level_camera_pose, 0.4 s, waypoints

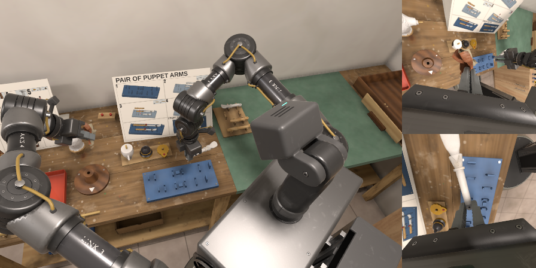R -4 912 582, 1 100 0, 51 0 -86, 14. L -328 736 532, 47 81 34, 88 -44 -16, 2. Base. Camera 1047, 4 80 60, 100 -5 0
R499728395501600500551500414014 L418684383547581534588456484002 B500500500

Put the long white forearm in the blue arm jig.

R489738392500600500525500403000 L418684383547581534588456484000
